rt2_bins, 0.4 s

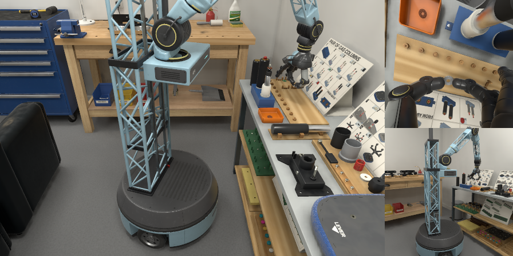R 611 235 879, -3 4 -100, -54 84 5, 15, tips 0 -21 158, 30 113 166, 0 17 160, -30 113 167. Base. Camera 493 -1124 1450, -24 80 -55, 96 29 1

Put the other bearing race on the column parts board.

0 131 144 67 130 129 129 236 128 128 128 128 128 128 128 128 128 128 128 128 128 128 128
